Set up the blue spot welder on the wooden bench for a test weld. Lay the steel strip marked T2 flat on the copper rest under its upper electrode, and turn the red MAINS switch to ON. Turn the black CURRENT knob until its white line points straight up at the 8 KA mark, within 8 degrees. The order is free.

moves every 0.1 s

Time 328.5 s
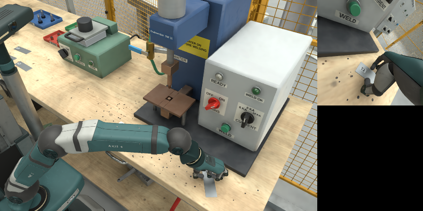C542 R540694373499600500600501493019t517523607i517569607m507544563e423649377

R500493500i501491497
R499486501t500508497
R493473506499497499500
R485462512497494499500
R473460521496491498500
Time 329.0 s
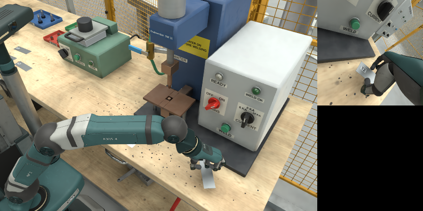C542 R536682376500600497600499499019t517523607i517569608m507545563e421648378

R465466528494488498500i501492497
R459470533493485498500
R458472535493484498500
R458474536493484498500t500507497
R458475536493484498500
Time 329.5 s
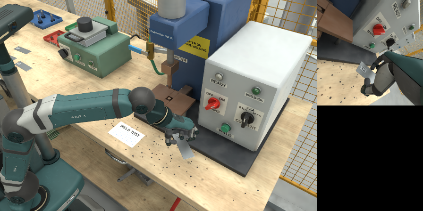C542 R515668392508599486597496525019t517523607i517569608m507545563e400637382

R458477538493483497500
R458479539493482497500
R459481540493481497500
R462483540493481497500
R464485541494481497500
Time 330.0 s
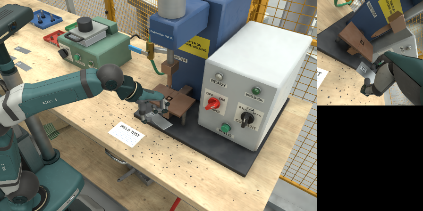C542 R495658410520595478583495555019t517523607i517569608m507545563e381633382

R467487540494481497500
R474491540494481497500
R484496540494482498500
R505503542494484498500
R526509542495487498500
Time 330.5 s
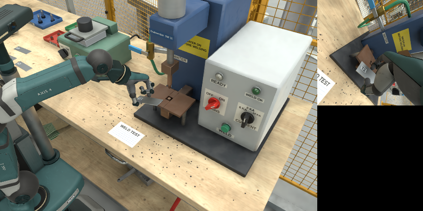C542 R489655429533591475562499578019t517523607i517569608m507545563e378633383

R539510539497492499500
R539507533499496500500
R530504525500498499500
R521503517
R510500509
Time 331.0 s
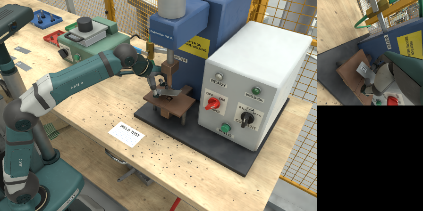C542 R505658442534591476557500582019t517523607i517569608m507545563e397637392

R505500504500500500500
hold
hold
R500500500500500499500
hold
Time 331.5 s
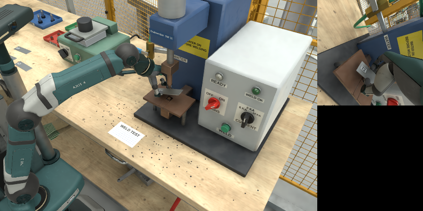C542 R506658443535591476557500582019t517523607i517569608m507545563e398638393

hold
R500503500
R501506499
R502508498
R502508498
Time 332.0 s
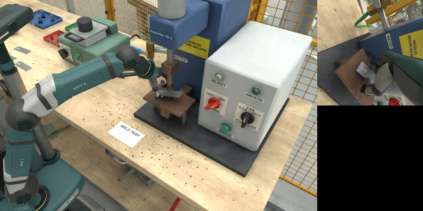C542 R506661442535590476557500582019t517523607i517569608m507545563e398637393

R501508499
R501507499500501500500
R501506499
R501504499
hold
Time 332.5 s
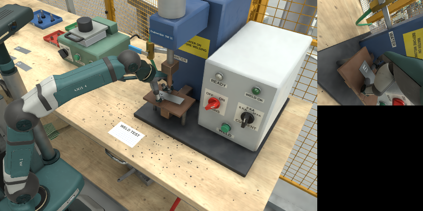C542 R507664442535591475558500582019t517523607i517569608m507545563e397637392

hold
R500500499500500500500t499505498i501493497
Rt500502499i501498499
R500500500t500499500i500501500
Rt500496500i500503500
Rt499494501i499506500
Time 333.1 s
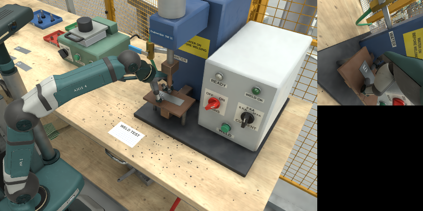C542 R507664442534591475558500582020t517522606i517570608m507545563e398637392

Rt499494500i499507500m500499505
Rm500500506
Rm500501507
R499499500m500500506
R497493501m500499505
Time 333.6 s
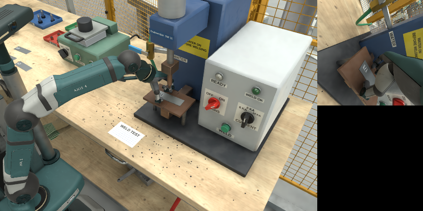C542 R507664442535591475558500582029t516517607i516577608m507545570e397637392

R495486502500499500500
R490484497
R484486490500500500500
R476488480500502500500m500500501
R469488474500503500500t499497502i499503502
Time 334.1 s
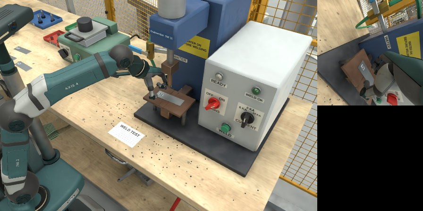C542 R500657438535590475558500582028t516517607i516577608m507543574e392635389

R466484471500503500500
R464480472t499496504i499505505
R466476475500502501500t500496506i500505507
R467474478500502501500i500505507
R474477482t500495507i500504506
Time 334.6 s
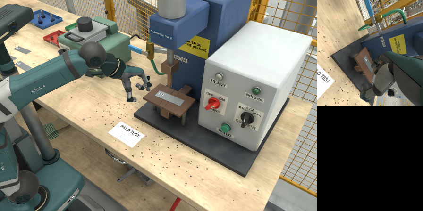C542 R483646425534590474561499579038t515511613i515584616m507543574e375633381

R481484487
R491492493500501501500
R497497497t500499502
hold
hold
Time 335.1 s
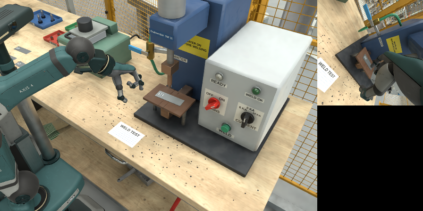C542 R478642422533591474562500578042t515507619i515587619m507543574e371633380

hold
hold
hold
hold
hold
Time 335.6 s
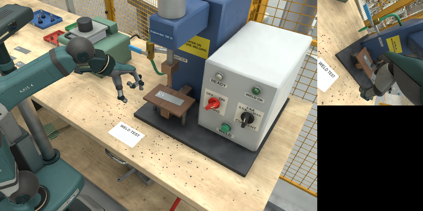C542 R478642421533591474562500578042t515507619i515587619m507543574e372633380

hold
hold
hold
hold
hold
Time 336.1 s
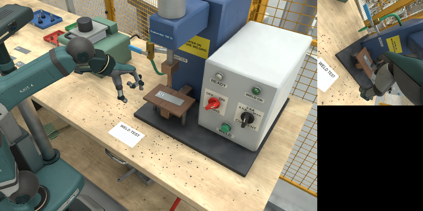C542 R478642421533591474562500578042t515507619i515587619m507543574e372633380

done
